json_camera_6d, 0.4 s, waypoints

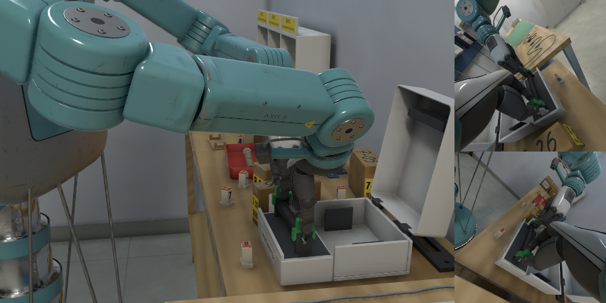R 111 102 751, 3 95 32, -4 -32 95, 0, tips 14 38 124, 17 58 125, 7 45 62. L 92 65 875, 4 96 27, -26 -25 93, 0, tips 13 -35 124, 16 -56 125, 7 -45 63. Base. Camera 422, -2 -95 -30
{"right": {"position": [0.111, 0.102, 0.751], "rotation": [-0.999, 0.043, -0.030, -0.043, -0.316, 0.948], "gripper": 0.000, "thumb": [0.014, 0.038, 0.124], "index": [0.017, 0.058, 0.125], "middle": [0.007, 0.045, 0.062]}, "left": {"position": [0.092, 0.065, 0.875], "rotation": [-0.964, 0.107, -0.243, -0.263, -0.254, 0.931], "gripper": 0.000, "thumb": [0.013, -0.035, 0.124], "index": [0.016, -0.056, 0.125], "middle": [0.007, -0.045, 0.063]}, "base": [0.000, 0.000, 0.000]}

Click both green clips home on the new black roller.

{"right": {"position": [0.109, 0.108, 0.751], "rotation": [-0.999, 0.033, -0.037, -0.045, -0.306, 0.951], "gripper": 0.000, "thumb": [0.018, 0.062, 0.114], "index": [0.020, 0.033, 0.114], "middle": [0.007, 0.045, 0.062]}, "left": {"position": [0.091, 0.069, 0.879], "rotation": [-0.965, 0.096, -0.244, -0.261, -0.271, 0.926], "gripper": 0.000, "thumb": [0.018, -0.059, 0.115], "index": [0.021, -0.032, 0.114], "middle": [0.007, -0.045, 0.062]}, "base": [0.000, 0.000, 0.000]}
